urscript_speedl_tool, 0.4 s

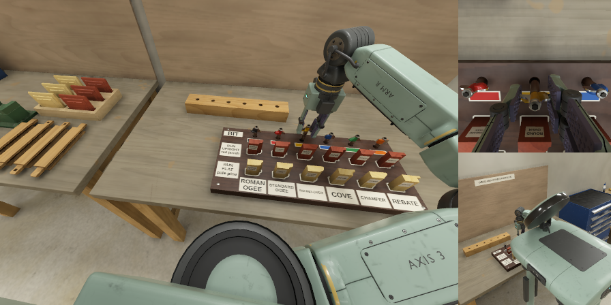R 256 390 408, 0 100 1, 99 0 -13, 32. Base. Head 9 52. Camera 471, 0 78 62, 100 0 0

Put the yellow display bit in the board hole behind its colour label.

speedl(in_tool([0.000, -0.001, 0.017, 0.00, 0.00, 0.00]), a=5)
rq_move(253)
set_base([0.000, 0.000, 0.000])
set_head([0.00, 0.00])
